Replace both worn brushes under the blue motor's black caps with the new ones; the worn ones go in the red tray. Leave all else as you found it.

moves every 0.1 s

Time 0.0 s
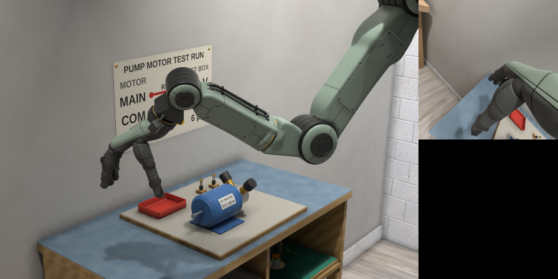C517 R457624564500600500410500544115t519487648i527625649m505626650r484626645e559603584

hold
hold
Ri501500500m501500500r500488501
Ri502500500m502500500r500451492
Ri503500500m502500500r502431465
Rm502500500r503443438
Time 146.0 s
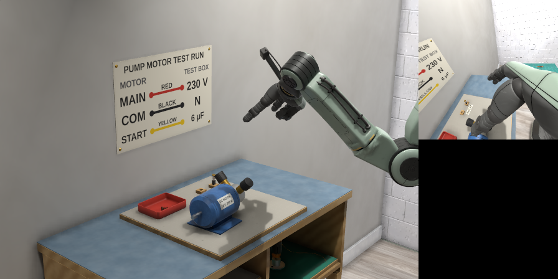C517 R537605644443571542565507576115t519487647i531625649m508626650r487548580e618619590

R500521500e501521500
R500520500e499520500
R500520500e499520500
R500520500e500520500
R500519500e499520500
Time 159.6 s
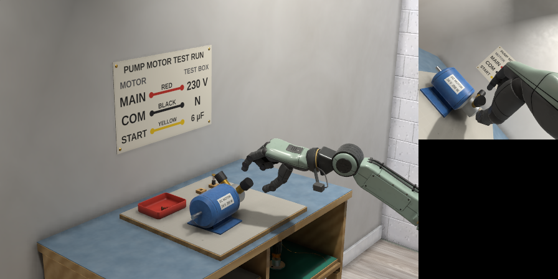C517 R532648641443571542431431522039t520513649i520590650m508553590r487548580e661659584

R500500500490512507500t500511500i500495500
R500500500490513507500t500511500i500496500
R500500500490513508500t500499500i500498500
R500501500490514508500t500502500i500493499m500500498r500500499
R500500500489515509500i500499500m500500499r500500501
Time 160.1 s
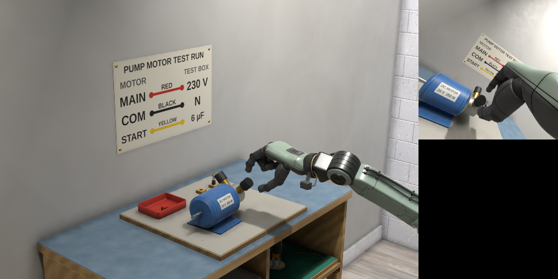C517 R532648641443571542450430551027t520521649i520583650m508552589r487548579e661659586

R500499500488515509500t500505500m500500501r500500501
R500500500486517510500t500501500m500500501
R500500500484520512500t500506499i500495499m500500499r500500499
R500500500483523513500t500502500i499500500m500501500
R500500500482524514500t500502500i500502500m500500501
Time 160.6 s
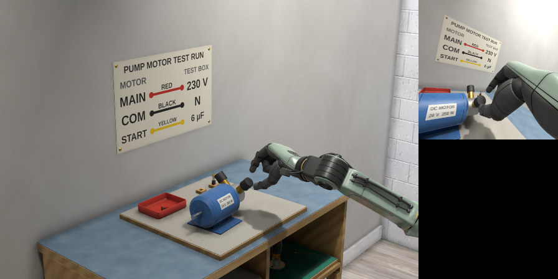C517 R533648641443570542489443581022t520527648i520583650m508553589r487548579e653660588

R500500500481524514500i500503500m500500501
R500501500480524514500r500500501
R500500499486517509500
R499500500494507503500
hold
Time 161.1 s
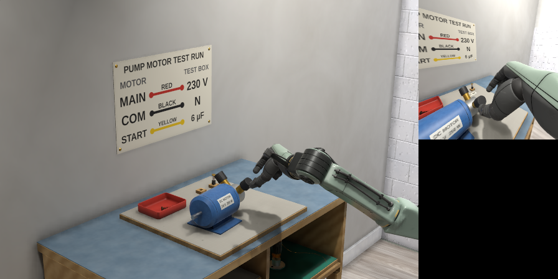C517 R532648641443570542523464591023t520527649i520585650m508552590r487548580e639659588

hold
R495507503
R489513507499501500500
R489514508
R492511506
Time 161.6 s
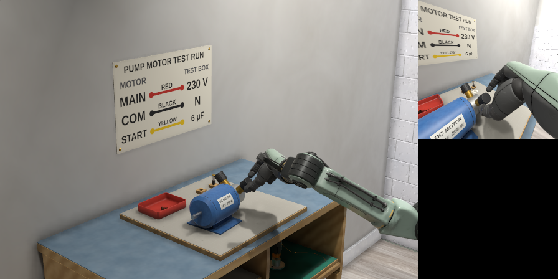C517 R529653644443571542524465591023t520527649i520585650m508552590r487548580e637659589

R496506503
hold
hold
Rt500502500
Rt500505500i500496500
hold
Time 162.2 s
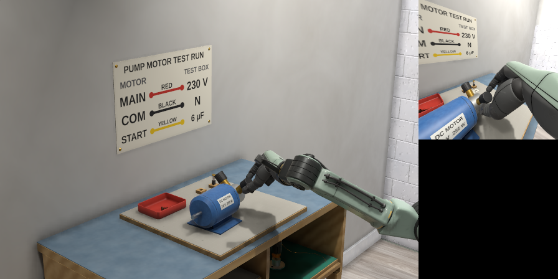C517 R528654644443571542523465591020t520529649i520584650m508552590r487548580e636658589

Rt500504500i500496500
Rt499504500i500496500
Ri500496500
Rt499499500i500496500
Ri500496500
Rt500504499i500498499r500500499
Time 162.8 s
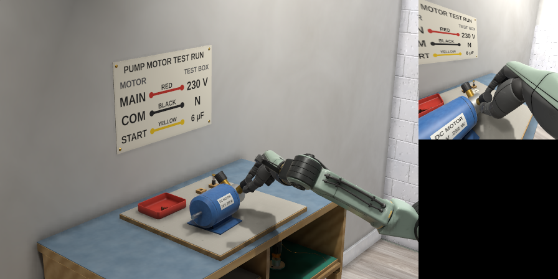C517 R528654644443571542524465591014t519532649i520578650m508552590r487548580e636658589

Rt501510498i501492498m500500497r500500497
R500500500t501516496i502487496m500500496r500500496
Ri502486496r500500496
Rt501515496m500500496r500500496
Rm500500496r500500497
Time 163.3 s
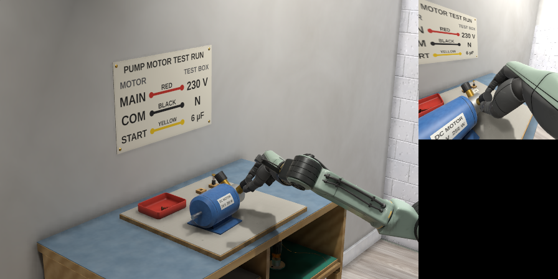C517 R528654644443571542523465591011t519534648i521577650m508553584r487548574e636658589

Rm500500496r500500497
Rm500500496r500501497
hold
Ri502486496m500500501r500500501
Rt500501499i500499499m500500504r500499503
